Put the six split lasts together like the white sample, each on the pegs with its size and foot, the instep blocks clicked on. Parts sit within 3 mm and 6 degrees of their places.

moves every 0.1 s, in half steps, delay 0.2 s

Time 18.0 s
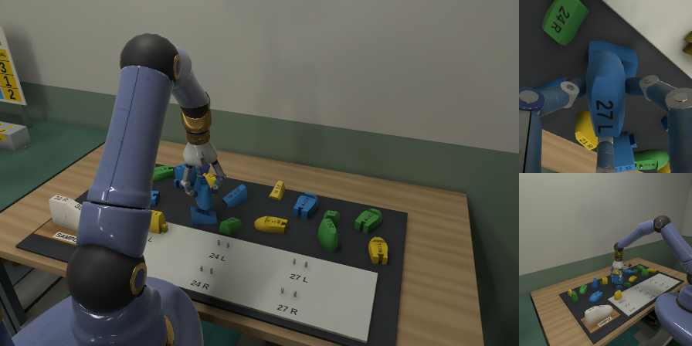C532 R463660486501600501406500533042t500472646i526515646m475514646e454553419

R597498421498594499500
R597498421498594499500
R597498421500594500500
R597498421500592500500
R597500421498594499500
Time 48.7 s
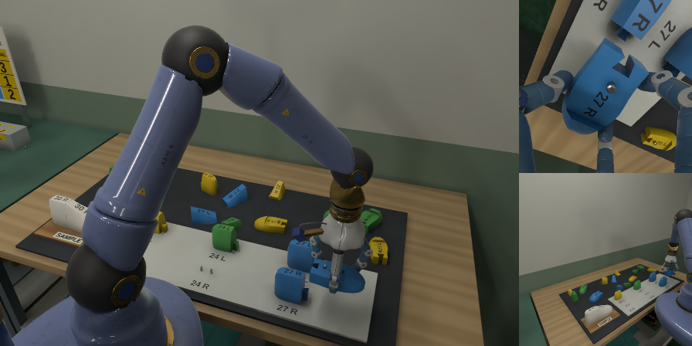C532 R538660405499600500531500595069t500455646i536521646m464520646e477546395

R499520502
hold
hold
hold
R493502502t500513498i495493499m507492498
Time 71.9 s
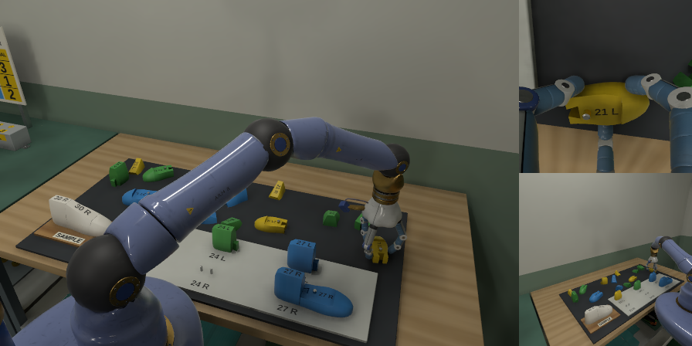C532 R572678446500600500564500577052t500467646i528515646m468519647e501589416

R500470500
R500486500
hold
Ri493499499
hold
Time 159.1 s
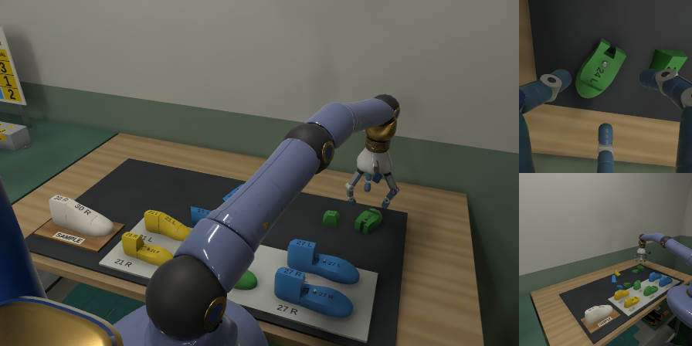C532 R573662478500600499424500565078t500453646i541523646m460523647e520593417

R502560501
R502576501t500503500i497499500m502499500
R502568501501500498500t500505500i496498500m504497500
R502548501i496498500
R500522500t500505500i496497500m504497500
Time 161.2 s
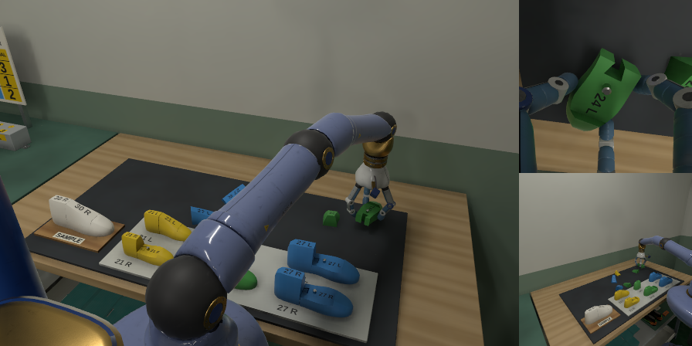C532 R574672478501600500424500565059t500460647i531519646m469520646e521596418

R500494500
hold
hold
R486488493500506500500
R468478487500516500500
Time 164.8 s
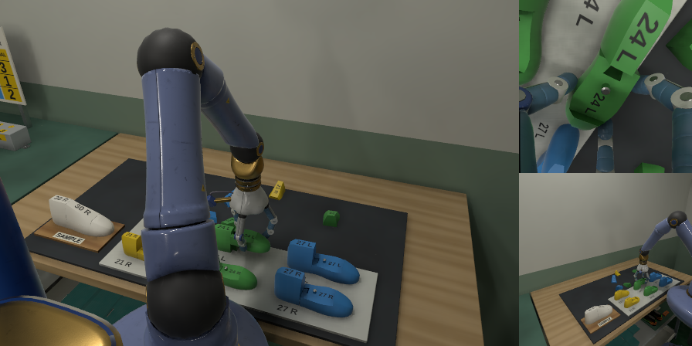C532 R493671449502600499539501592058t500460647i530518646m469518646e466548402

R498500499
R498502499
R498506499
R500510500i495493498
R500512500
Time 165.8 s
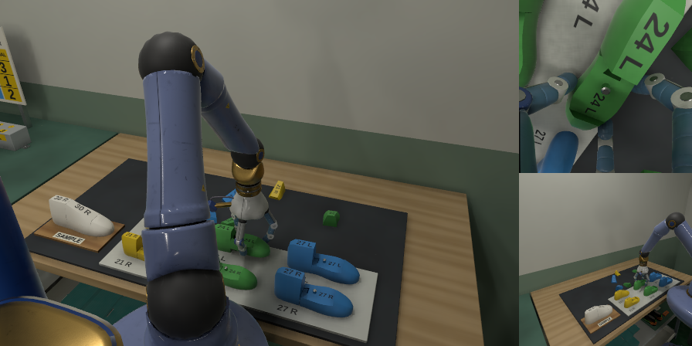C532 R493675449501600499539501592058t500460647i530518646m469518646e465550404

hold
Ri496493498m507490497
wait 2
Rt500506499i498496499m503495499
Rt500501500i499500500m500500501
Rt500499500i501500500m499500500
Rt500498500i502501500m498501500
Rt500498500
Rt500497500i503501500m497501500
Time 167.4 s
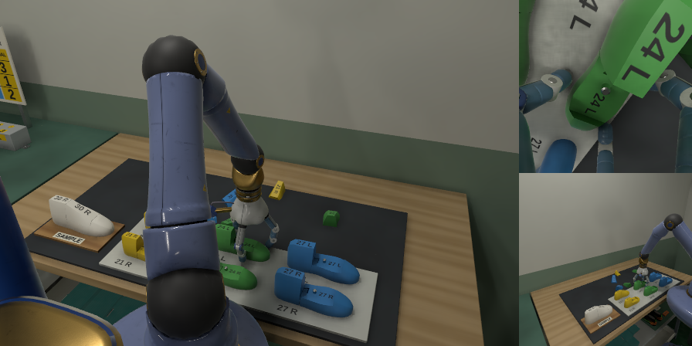C532 R493678449501600499539501592075t500453647i539523646m460523646e466551406

R502460505
R504438512
R510434533501502498500t500506500i495497500m505497500
R519448562503502499500t500511500i491494500m510495500
R526470589503502499500t500512500i490494500m510494500
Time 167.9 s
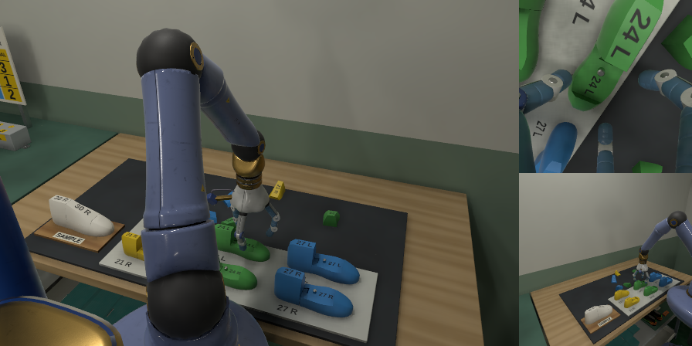C532 R494668451501600499539500592076t500454647i539523646m460523646e465548402

R534486611503504499500t500501500i499499500m501499500
R536496618504504499500t500505499i494497499m506497499
R534500622506504500500t500503500i498499500m502499500
R536502622506504500500t500505500i496498500m504498500e525580568
R537502621506504500500t500501500e530590565
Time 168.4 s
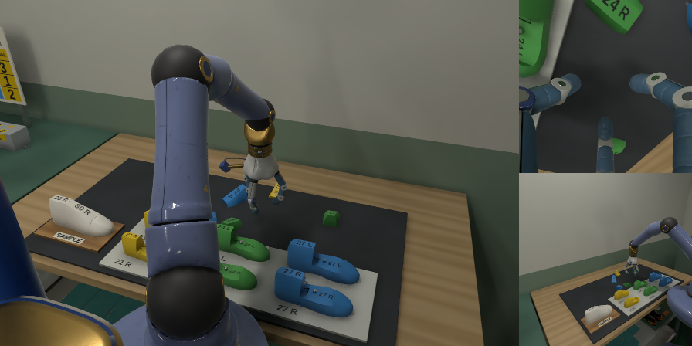C532 R502662477502600501542498591055t500464646i531518646m469518646e467556411

R536502618507504498500t500505498i493496498m507496498
R533502613507504498500t500501500i499500500m501499500
R526502589506502500500t500505499i496497499m505497499
R519502562506502500500t500499501i502501501m498501501
R512500534
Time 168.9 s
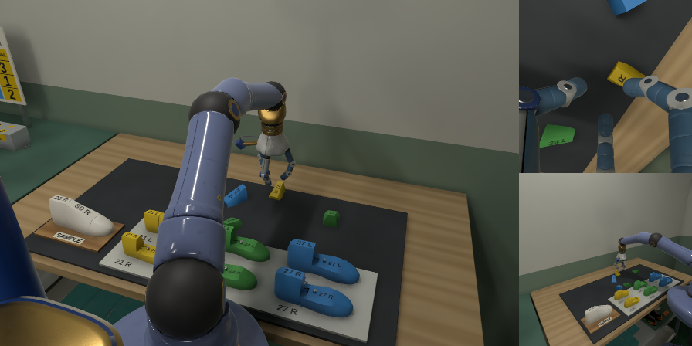C532 R511662507503600504545495589044t500469646i526515645m474515646e477581428

R504500514
R501500504502500501500
Rt500499500
hold
hold
R500516500
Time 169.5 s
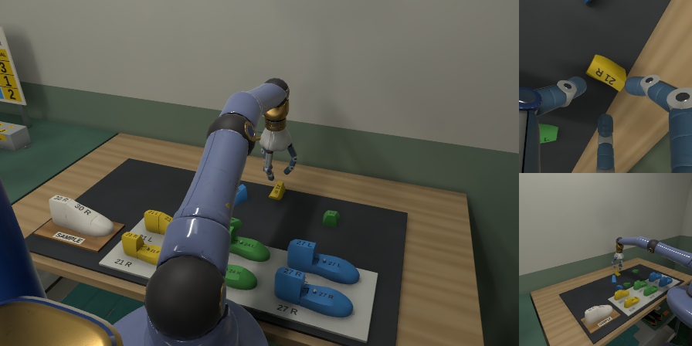C532 R512662513503600506546493589046t500469646i527515646m473516646e485594432

R500534500
R502560501
R503576499t500502500i498499500m502499500
R503568499t500505500i496498500m504498500
R502546501
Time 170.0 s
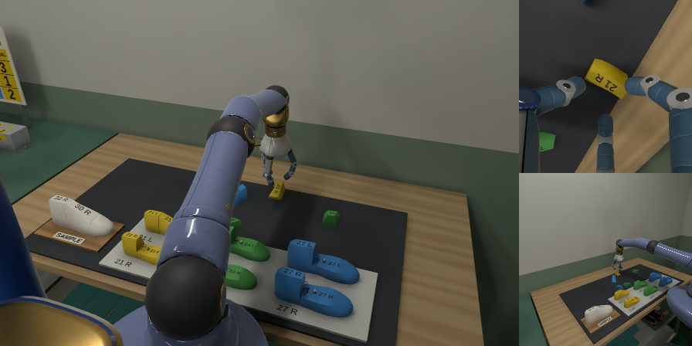C532 R513669513503600506546493589046t500468646i527515646m473516646e484596433

R502522501t500505500i497498500m504498500
Rt500505500i497498500m504498500
Rt500499500i497498500m499500500
Rt500499500i496498500
R500500500t500503499i497498499m504497499
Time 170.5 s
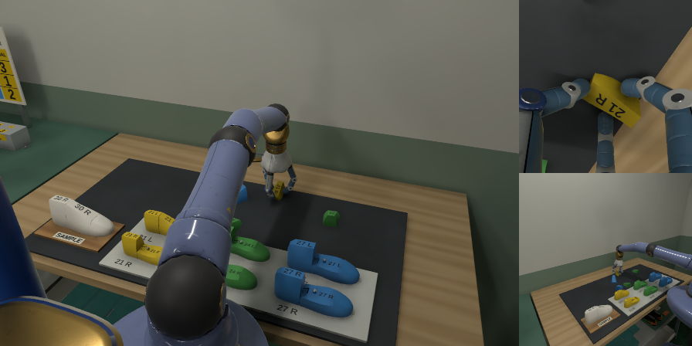C532 R513680513503600506546493589037t500474647i523513646m477514647e485601434

Rt500506498i496498498m506496498
Rt500505499m506497499
R500498500i495498498m505497498
R500492500
R500482500m505497498
R500466500i496499499
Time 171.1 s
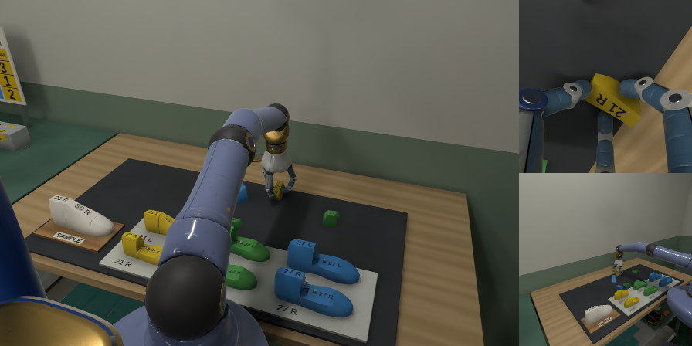C532 R513680513503600506546493589034t500475646i522512646m477513646e485601434

R500454500i498499499m504499499
R501458498
R501472498
R500486500i497500499
hold
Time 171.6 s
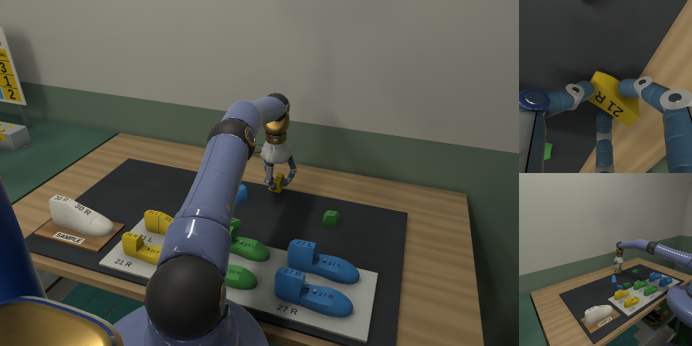C532 R513671513503600507546493589031t500478646i522511646m478511646e484597433

hold
hold
R487488487500492500500
R471478473500482500500
R445478450500466500500
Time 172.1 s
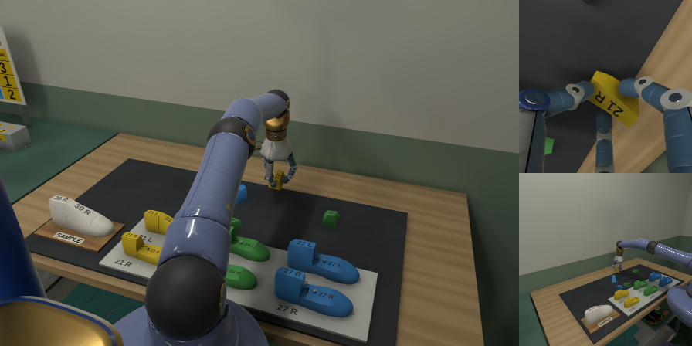C532 R513670513503600506546493589031t500478646i522511646m478511646e485596433

R425488430497452501500e433396460
R409494414496442501500i496499499m505499499
R402498409496438499500t500501499i495498498m506499498
R401498407494438498500t500503499i493497498m507497498
R399498406494436500500t500504499i492497498m508497498
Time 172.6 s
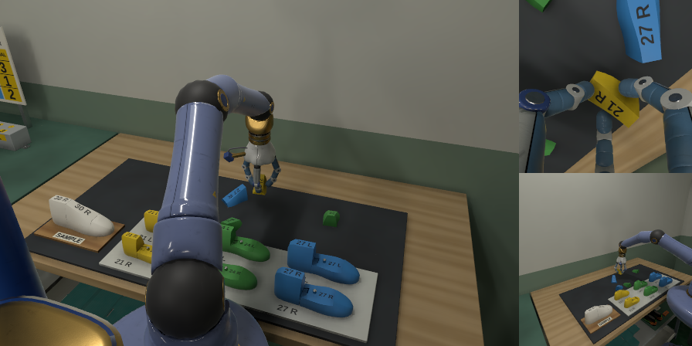C532 R498666499501600507513493599031t500478646i522511646m478511646e471572424

R399498406494436500500
R399500406494436498500
R401500407494436498500
R401500407494436498500
R402498409494438498500m507499497
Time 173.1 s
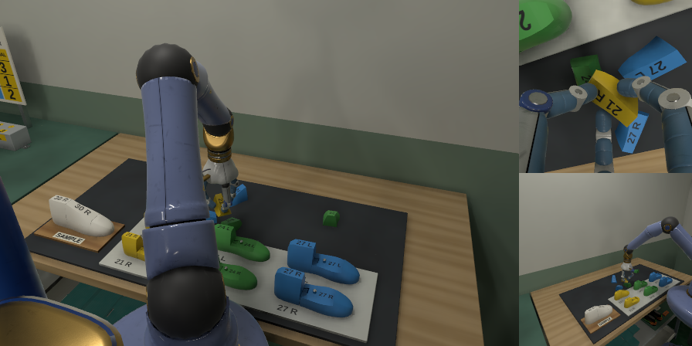C532 R472666474499600504457496590027t500482645i521510646m479509646e461554408

R400498409494438498500
R405500412496440499500e472476452
R413500419496446499500
R436500440496460499500
R460502463498474499500t500499500i494499498
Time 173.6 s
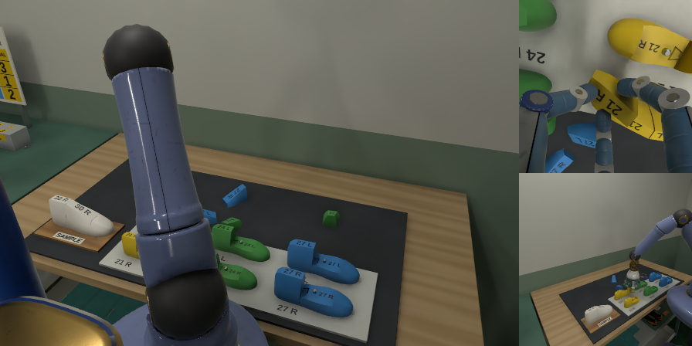C532 R446666450500600501415500553027t500482644i521510646m479509646e455545394

R482502483498488499500m506500498
R494500494t500497501i497501499m504501499
hold
Ri496501499
Ri495500498
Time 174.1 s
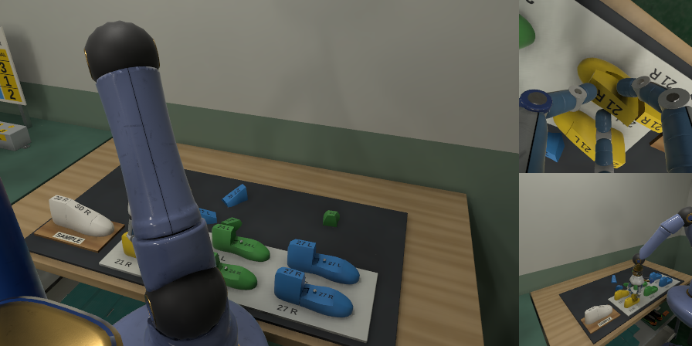C532 R436667441501600500406502534028t500481645i522510646m479510646e452543390

Rt500501500i494499498m505499498
R497500503t500502499i493498497m506498497
R492502506499500497500t500503499i493498497m507498497
R489504507497500497500t500502499
R487506508495500496500t500499500i494499498m506499498
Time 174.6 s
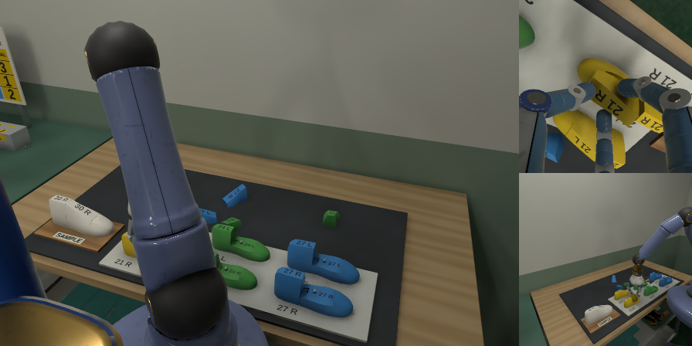C532 R436667441501600499406502534029t500480645i522511646m479510646e452543390

R489506507495502496500t500497501i496500500m504501500
R494506504
R497506501m504500499
R500510500
R500512500t500501500i495499498m505499498
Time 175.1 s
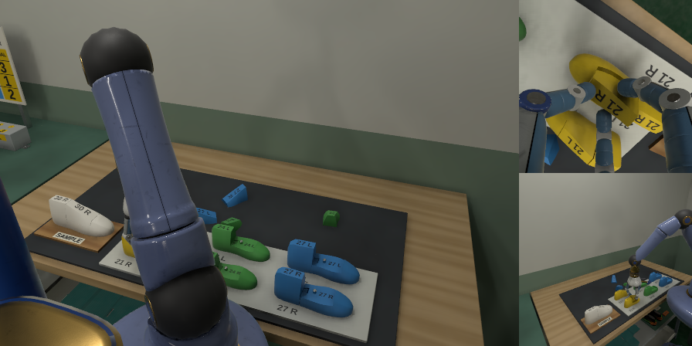C532 R433668443505600496406506534029t500479645i522510646m479511646e449546393

R500514500m505499498
R500516500t500502499i494498497m506498498
R500516500t500502499i493498497m507498497
Rt500502499
R502502501
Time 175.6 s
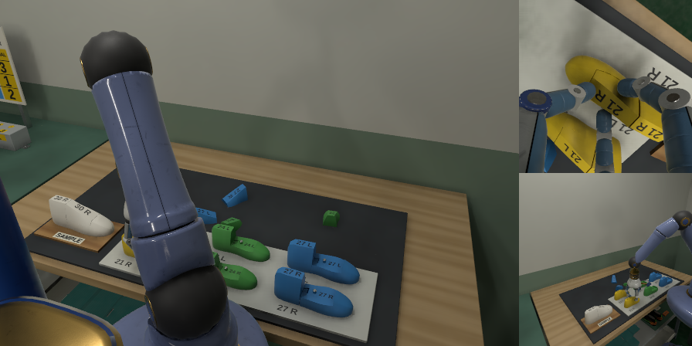C532 R433671443504600496406505534029t500480645i522510646m479510646e448547395

R502496501
R502490501
R501484498t500500501i494499498m506499498
R500482500t500500501i493499498m507499498
R500488500t500501500m507498498
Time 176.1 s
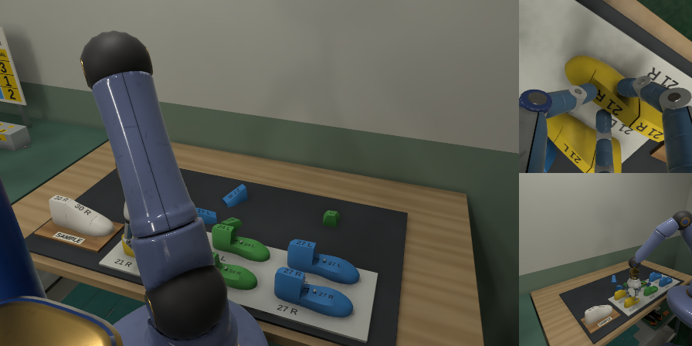C532 R433671443504600496406505534027t500481644i522510646m479510645e448547395

R500494500t500501499
hold
R500498500
hold
hold
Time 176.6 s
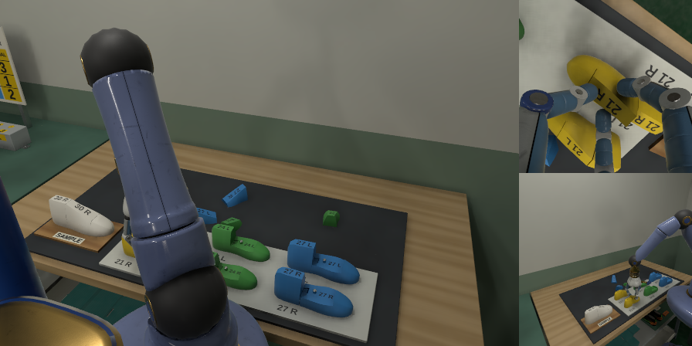C532 R433669443504600496406505534027t500482644i522510646m479509646e449546393

R498504499499500496500
R497510501499498489500
R496514501499498489500
R496514501499498491500t500499500m507499498
Rt500496501i496500499m504501499
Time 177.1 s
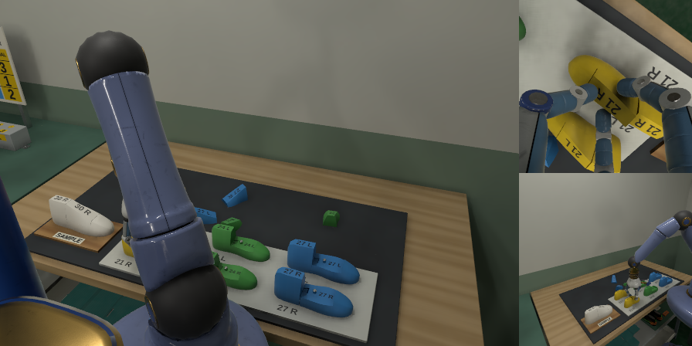C532 R433670443509599496406510534026t500482644i522510646m479509646e447547394

Rt500491502i501503500m498504500
R500502500501500498500t500489502i504506501m495506501
R500502500t500491502i505506501m494506501
Rt500495501i505506501m495505501
Ri503502500m497502500
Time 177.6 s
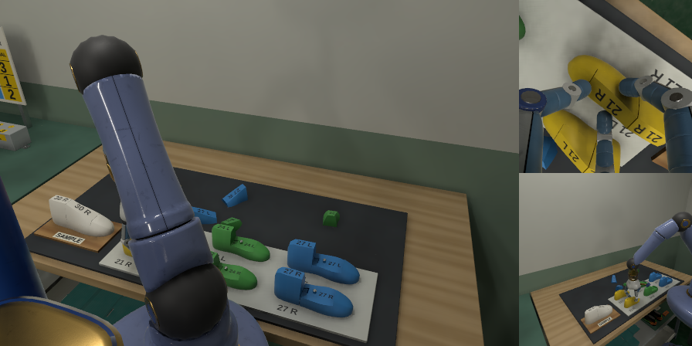C532 R433671443513599495407513533038t500473646i524512646m477513646e444548395

Ri501500500m499501500
R500496500
R500484500
R504468501
R512454515500494500500
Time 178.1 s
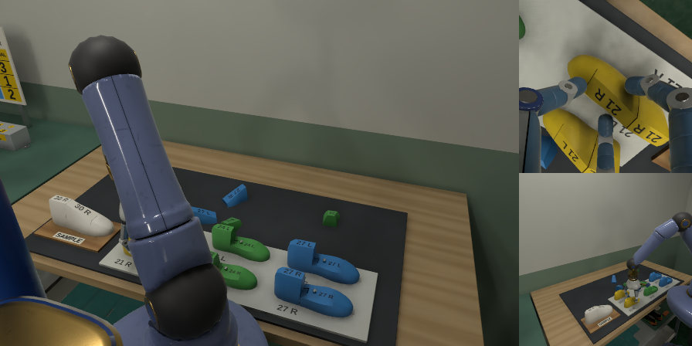C532 R433671443513599495407513533046t500470647i527515646m473516647e444549395

R526448536498488499500t500497500i502501500m498501500
R545464566499478497500t500493500i505503500m494503500
R563484594499468496500
R573498608500464494500m496502500e515532556
R578500611502462494500e518538559
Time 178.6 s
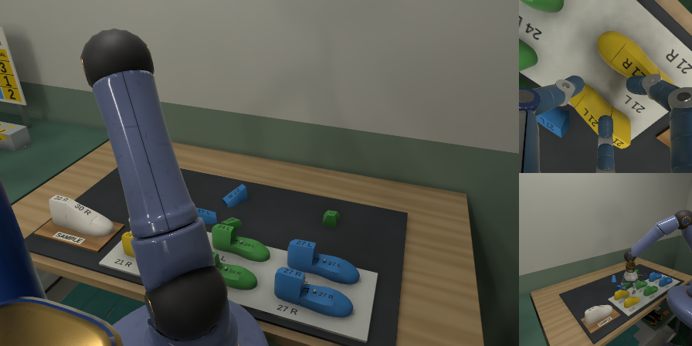C532 R439661453514599496403514522053t500465647i530517647m470517647e449546394

R575500608502462494500i501501500
R569502600501464496500
R554506576503474497500
R534510548503484497500
R516508522503492499500
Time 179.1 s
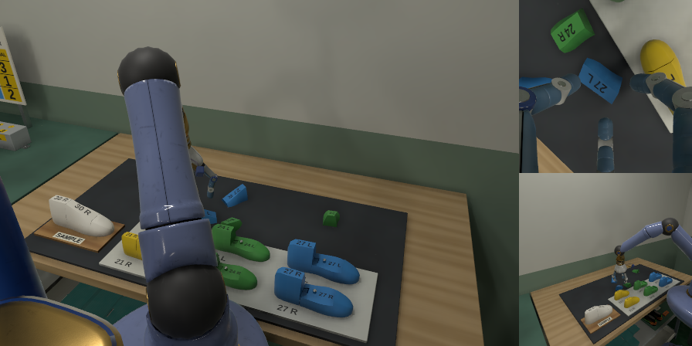C532 R458661480518598501402518490058t500463647i532519647m468519647e455556409

hold
hold
hold
R500514500
R500532500
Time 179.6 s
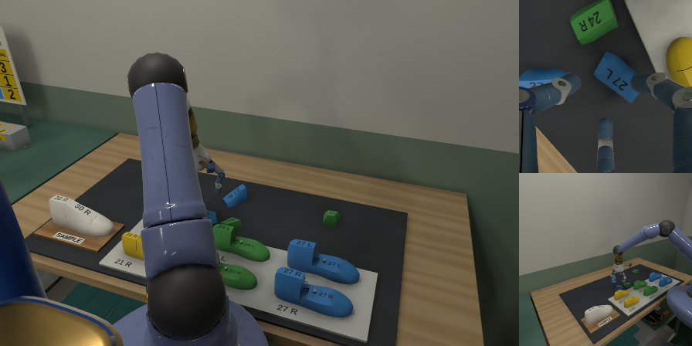C532 R461662485519598503403519485058t500463647i532519647m468519647e457559413

R500558500
R501572498501500498500t500504500i498499500m502499500
R501564498t500506500i496498500m504498500
R500544500t500506500
R500522500t500506500i496498500m504498500
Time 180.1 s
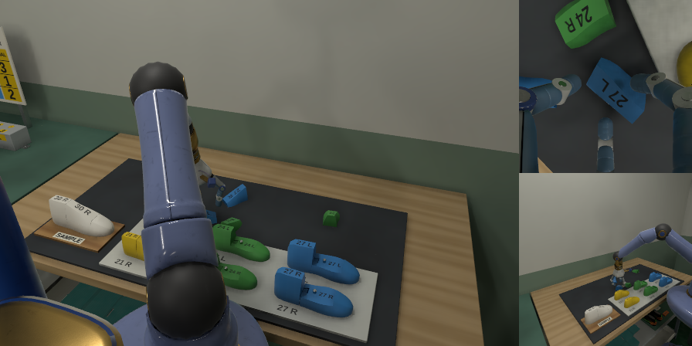C532 R462675485520598503403520485056t500464647i532518647m468518647e456564417

Ri496497500m504497500
Ri500500501m504497500
Rt500503499i496498499m503498499
Rt500505497i492496497m507497497
Rt500505498m507497497
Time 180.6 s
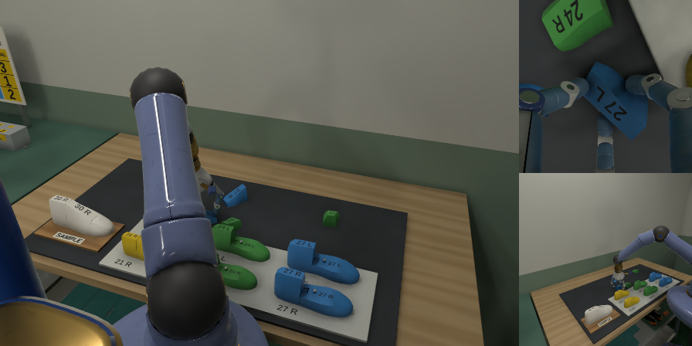C532 R461679485520598503403520485045t500472647i529516647m473515647e455567419

Rt500505499i491496498m508496498
R501498498m508497498
R501488498
R500476500i493498498m507499498
R500458500t500499501i495499499m505500499
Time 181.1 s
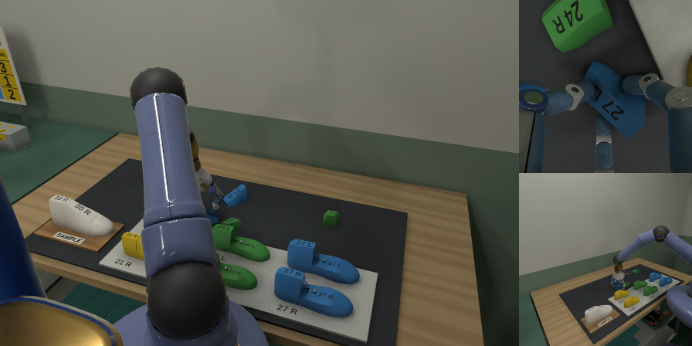C532 R462679484520598503403520485038t500478645i527513646m473512646e455567419

R500446500t500497501i496500499m504501499
R500452500m503501500
R500468500t500497500i497501499
R500486500t500496501i496501500m503501500
R500494500m504501500
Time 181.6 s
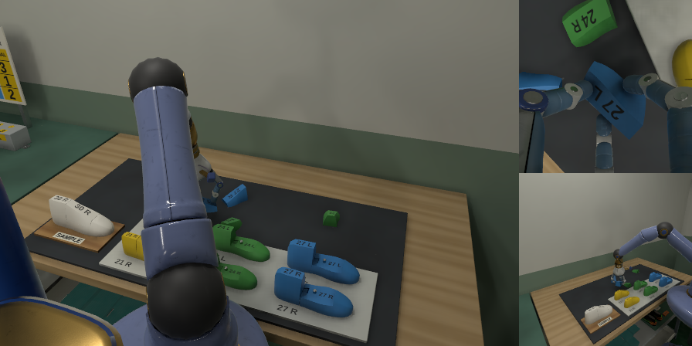C532 R462668484520598503403520485040t500476646i527513647m473514647e457562415

Ri495500500
Rm505500499
Rt500499500i494499499m506499499
hold
R511490493i494499499m507499499
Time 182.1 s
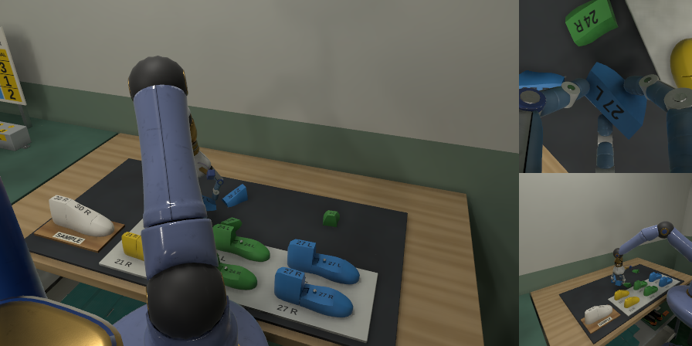C532 R462667485520598503403520485044t500472647i527515647m473515647e457561414

R525476483500504500500i493499498m507498498e504478482
R550456466500510500500
R578444446501516498500i492498498m508498498
R602452431499520497500m508498498
R613472425499520497500i491498497m509498497
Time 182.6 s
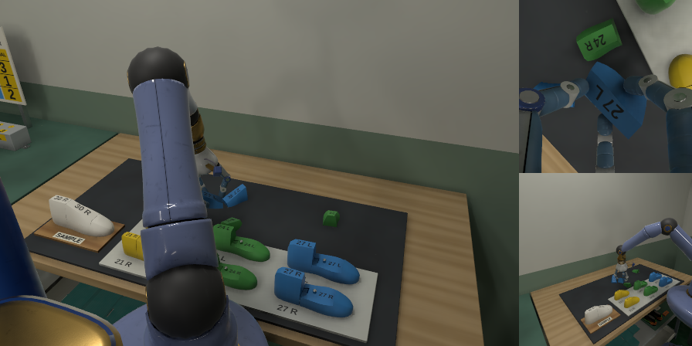C532 R469661480520598502403520489043t500472647i527515647m473515647e458557411

R615490423499522496500
R617498420499522496500
R615500419499522497500i490499497m509499497
R616500421499522497500m510499497
R615498423498522495500e529488478
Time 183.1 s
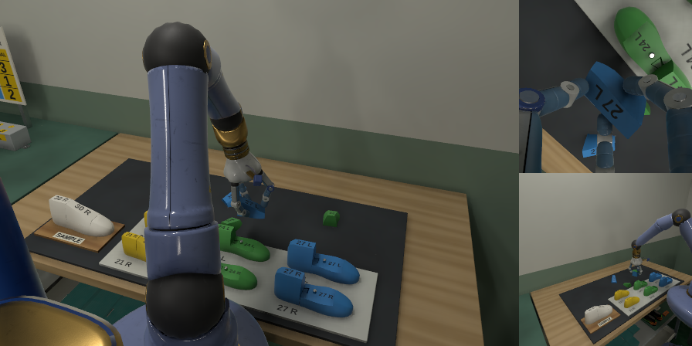C532 R498656459522597499403522508043t500472647i526514647m474514647e469545398

R615498423498524495500i490498497e527492482
R613498423499522497500i489498497m511499497e533494484
R613500423499522497500i489498496m511499496
R600500431499520496500
R580500445498516495500i488498496m512498496
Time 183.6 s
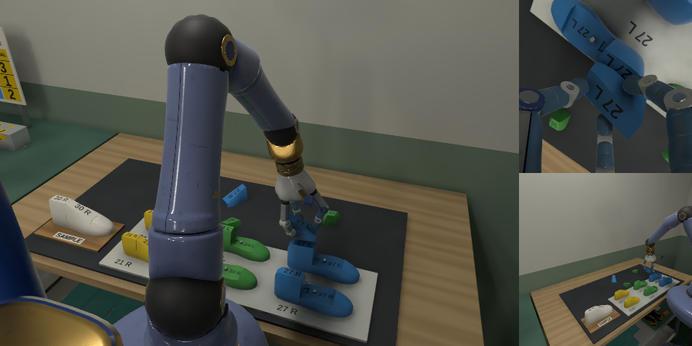C532 R528656439523597494407524527043t500472647i526514647m474514647e478541392

R550508466499510497500
R524526485
R508536496i487498496m513498496
R503538499
R500528500m514498496
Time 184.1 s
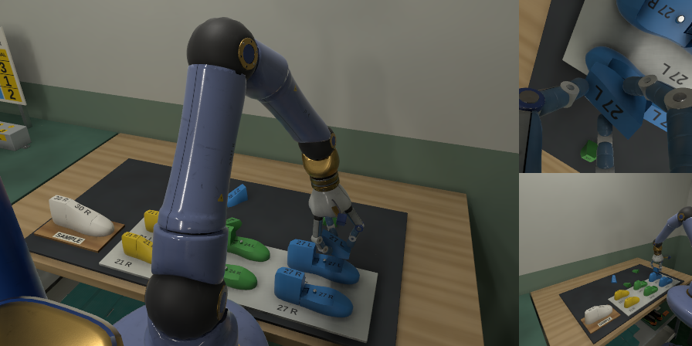C532 R543659428524597491411526537042t500472647i526514647m474514647e485542392

hold
Ri486498496
Rm515498496
hold
R496502501
R491504501i485498496m516498496
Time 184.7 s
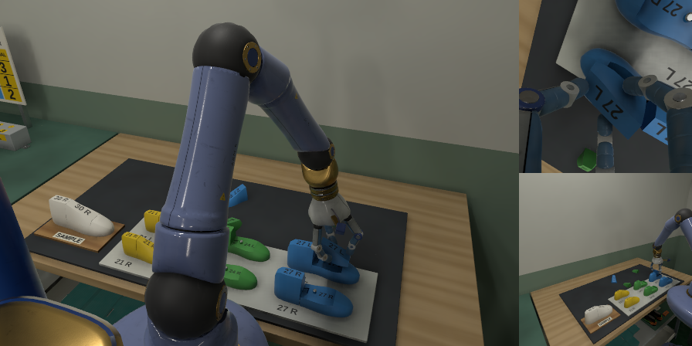C532 R543664428525596491411526536042t500472647i526514647m474514647e487545395

R487506500
R485508499
R487508500i484498495m516498495
R493506502
R497508501i483498495
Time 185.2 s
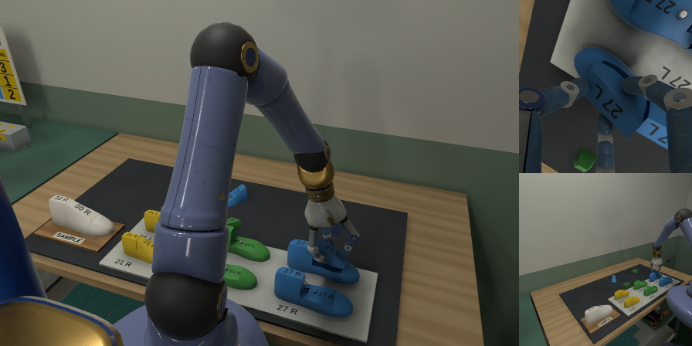C532 R541665428525596491411526536042t500472647i526514647m474514647e486545396

R498510499m517497494
R500514500
R500514500i483498494
R500514500i482498494
R500514500
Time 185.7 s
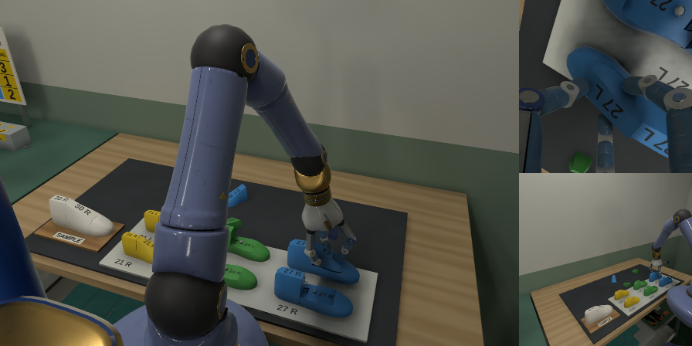C532 R540668429525596491411526536042t500472647i526514647m474514647e486546398

Ri482498494m518498494
R503504499
R503496499i481499495m519499494
R503490499499502497500i481499495m519499494
R501486498
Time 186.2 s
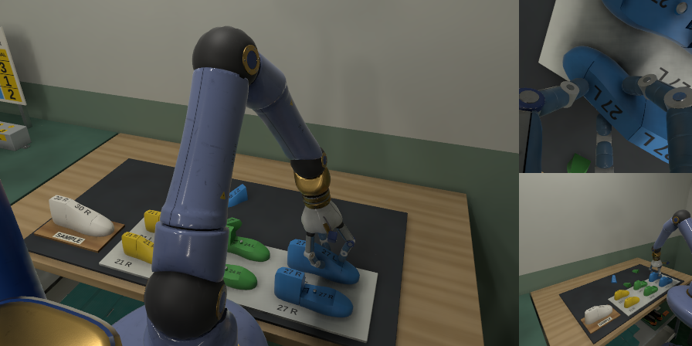C532 R540669429524597491411526536042t500472647i526513646m474513647e486546398

R500484500i480498494m519498493
R500488500
R500492500i480498493
Rm520498493
Ri479498493
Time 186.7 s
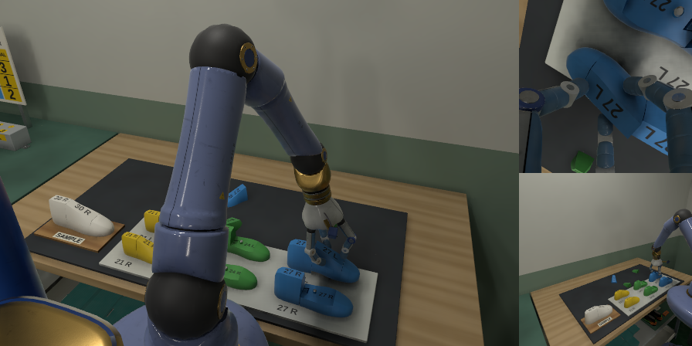C532 R540667429525596490411527537042t500472647i526515647m474514647e485545397

hold
R500504500i479498492
R500510500499502497500
R497512501497502497500m521497492
R497512501497502497500
R498510499t500494500i484500493m516500493
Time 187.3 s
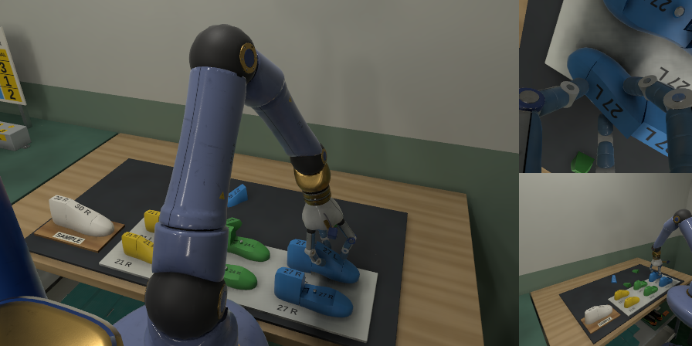C532 R540668429526596490411528537042t500472647i526515647m474515647e485546398

Rt500492500i486502494m513502494
Ri488503494m512503494
Ri489503495m511503495
Ri490504496m511503496
Ri490504497m510503497
